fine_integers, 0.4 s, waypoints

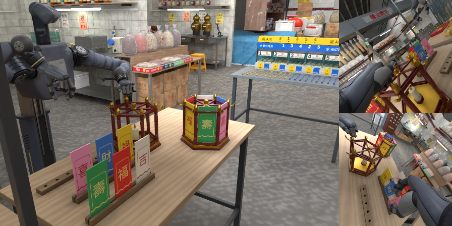R 445 -347 351, 0 0 -100, 87 49 0, 31, tips 15 24 124, 23 70 125, 6 70 126, -10 40 66, -21 40 59. L 484 70 216, 39 -40 -83, -58 59 -56, 0, tips 55 -100 78, 23 -47 56, 5 -45 53, -12 -42 46, -29 -46 53. Base. Camera 1205 -1152 652, -34 87 -34, 93 36 -1
44528,-34674,35128,15909,27079,-20,3111,1470,2363,12420,2341,6951,12519,646,6997,12556,-955,3993,6591,-2108,3956,5947,48428,7032,21606,-10601,26012,-7943,0,5467,-10024,7795,2269,-4652,5624,523,-4465,5334,-1238,-4203,4645,-2936,-4554,5318,0,0,0

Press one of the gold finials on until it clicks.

44533,-34653,35123,15910,27079,-26,3107,1483,2285,12421,2338,6948,12521,640,7043,12555,-959,3985,6590,-2088,3959,5955,48615,7116,19071,-10612,26007,-7916,0,5450,-10026,7797,2302,-4753,5544,523,-4654,5237,-1290,-4333,4614,-2949,-4601,5294,18,0,6
